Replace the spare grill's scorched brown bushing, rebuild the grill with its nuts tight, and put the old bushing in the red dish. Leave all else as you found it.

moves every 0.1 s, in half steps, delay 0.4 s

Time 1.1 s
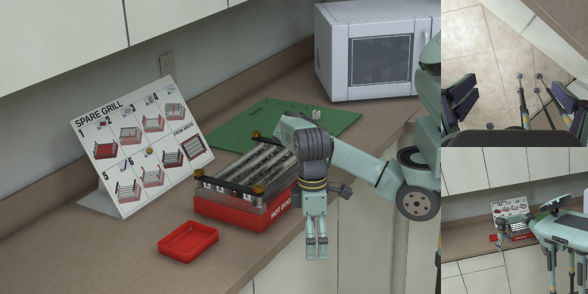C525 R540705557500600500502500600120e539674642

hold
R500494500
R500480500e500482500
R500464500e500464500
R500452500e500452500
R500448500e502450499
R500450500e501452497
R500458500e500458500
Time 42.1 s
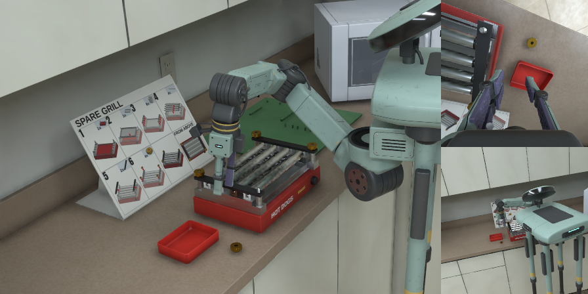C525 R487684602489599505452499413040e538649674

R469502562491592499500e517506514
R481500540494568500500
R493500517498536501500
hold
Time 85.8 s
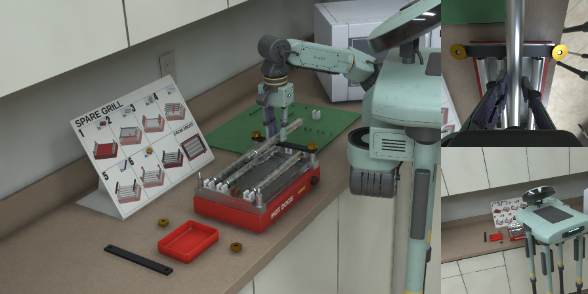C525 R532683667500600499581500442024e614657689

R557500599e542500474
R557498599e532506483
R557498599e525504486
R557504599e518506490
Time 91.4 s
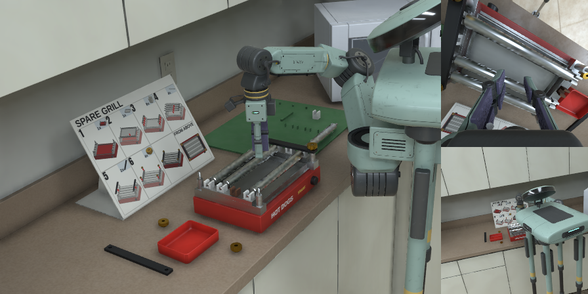C525 R512684637501600500478501403034e577648689

R468512451501530502500e433516481
R481520473499518503500e468510491
R493524490498508501500
R499522498498502501500
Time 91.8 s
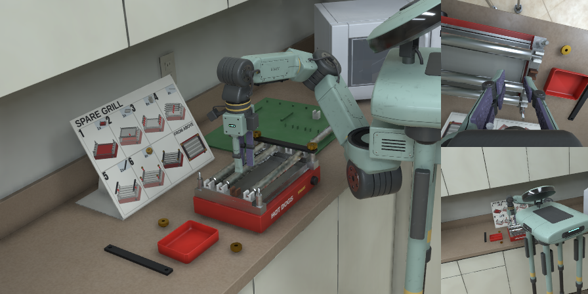C525 R501684618501600500451500413034e554648684

hold
hold
hold
hold
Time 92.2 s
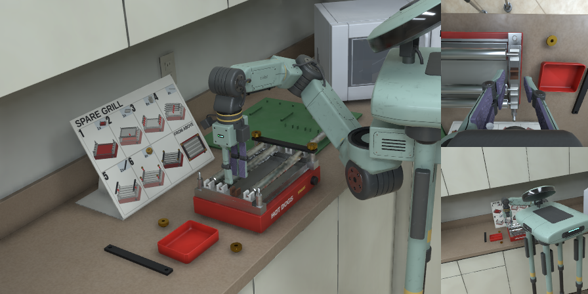C525 R497688613500600500442500419034e550650683

R500508500
R499516498
R499526498
R500530500
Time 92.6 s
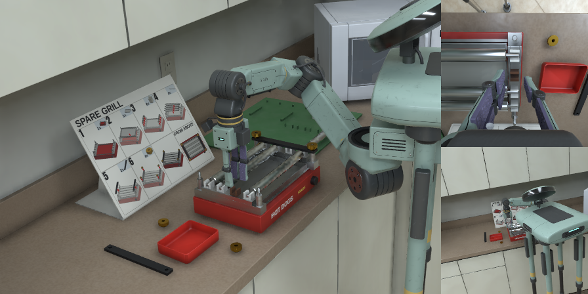C525 R497689613500600500442500419034e550651683

R501528502
R500518500
R500510500
hold
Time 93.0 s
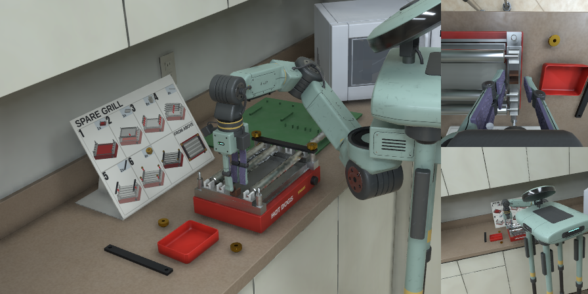C525 R497694613500600500442500419034e550652684

hold
R500500500500500500466
hold
hold
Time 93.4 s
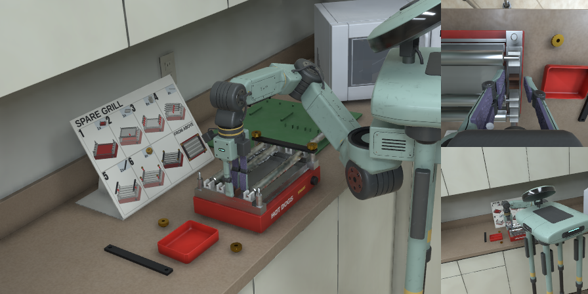C525 R497696613500600500442500419034e550653684

hold
hold
hold
hold
hold
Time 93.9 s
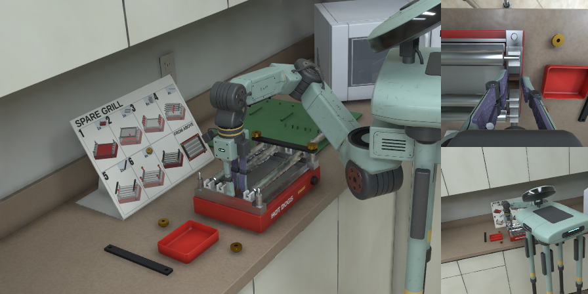C525 R497696613500600500442500419018e550653684

R500498500
R500488500
R500478500
R502472499
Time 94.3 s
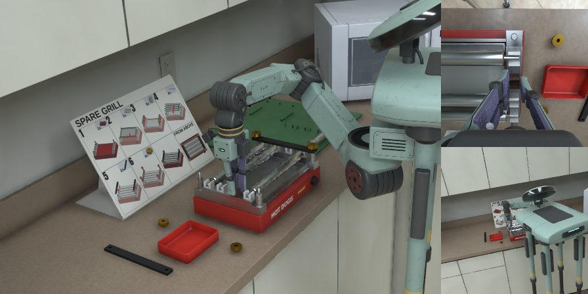C525 R497696613500600500442500419017e550653684

R500472500
R500482500
hold
hold
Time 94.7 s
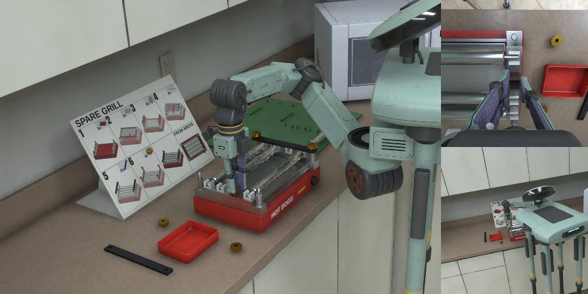C525 R497693613500600500442500419017e550652684

R500488500
R500472500
R497456497
R491450492
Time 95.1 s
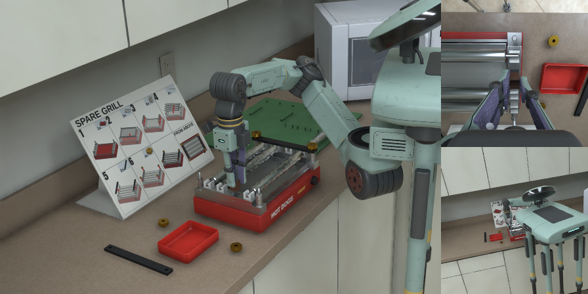C525 R497690613500600500442500419017e550651683

R476462483
R457480470e454492466
R434494452e416514455
R419500438e407516444
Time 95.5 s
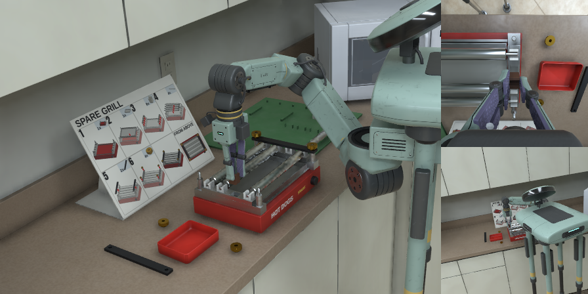C525 R497682612500600500442500419017e550647681

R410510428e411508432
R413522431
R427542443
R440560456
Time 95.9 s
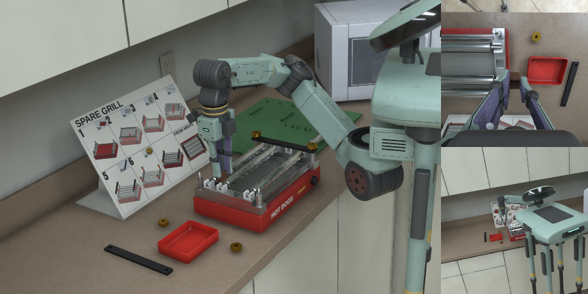C525 R485680604501600500442500419017e536648672

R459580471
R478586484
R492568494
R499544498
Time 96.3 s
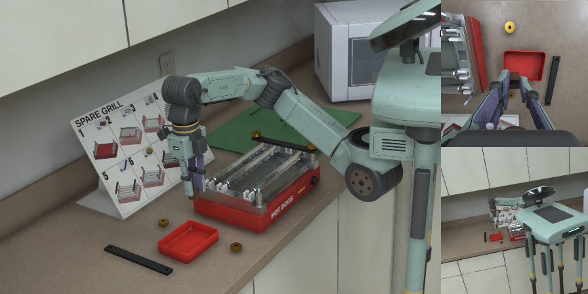C525 R469687592501600500442501419018e523650660

R500522500
hold
hold
hold
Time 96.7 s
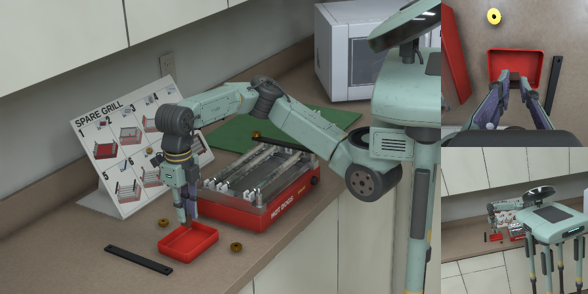C525 R466701589500600500442500419018e520655661

hold
R501508502
R503518501
R502534499
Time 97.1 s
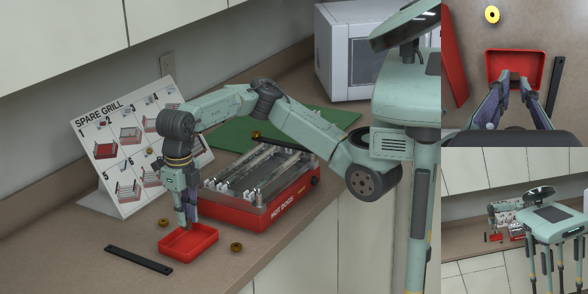C525 R466702589500600500442500419017e520656661

R500544500
R498542501
R501532502
R500522500
R500516500
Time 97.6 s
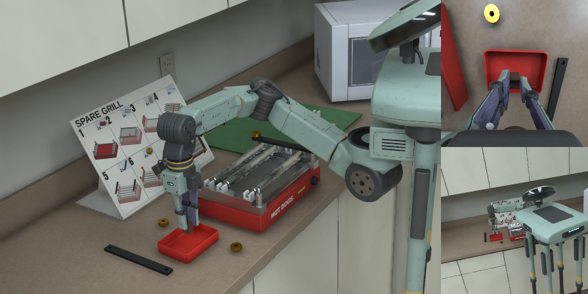C525 R467707589500600500442500419017e519658662

hold
R500504500500500500515
R500502500500500500513
hold
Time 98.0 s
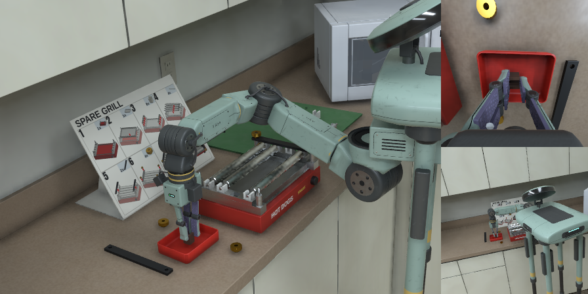C525 R466713590500600500442500419017e519661663

hold
hold
hold
R500486500
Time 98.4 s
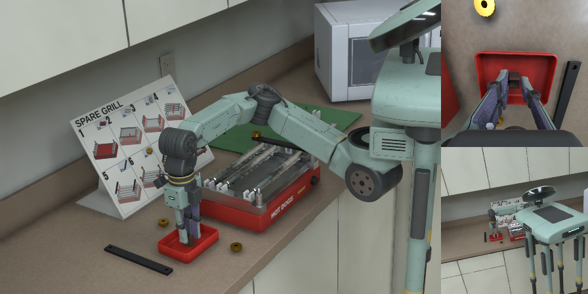C525 R467714590500600500442500419030e519661663

R500468500
R501440502e504480492
R504416505500500500508e510470491
R509402516e520462496
R519402532e529460505
